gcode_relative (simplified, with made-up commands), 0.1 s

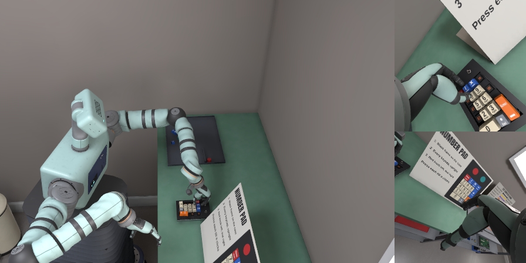R 420 -283 223, 0 0 -100, 100 0 0, 81, tips 13 -10 103, 18 89 104, 3 90 105. L 546 61 45, -31 -10 -95, -90 -28 32, 11, tips 13 -23 105, 13 -56 106, 6 -37 62. Camera 723 -985 1331, -14 76 -63, 98 21 3

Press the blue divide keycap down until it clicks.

T2 G91 G1 X-5.4 Y1.7 Z1.7 A1.7 B-4.8 C-0.1 S11.3
